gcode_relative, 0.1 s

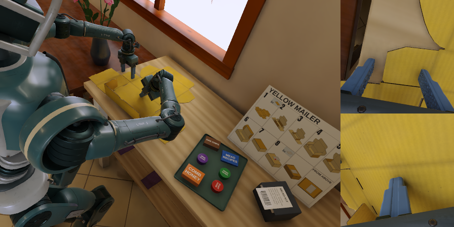R 540 23 16, -3 53 -84, -9 -84 -53, 0. L 596 200 15, 0 -7 -100, -1 -100 7, 70. Base. Camera -77 -538 773, 60 36 -71, 66 -73 18

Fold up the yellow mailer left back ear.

T2 G91 G1 X-0.1 Y-6.4 Z0.8 A0.0 B0.0 C0.0 S69.6
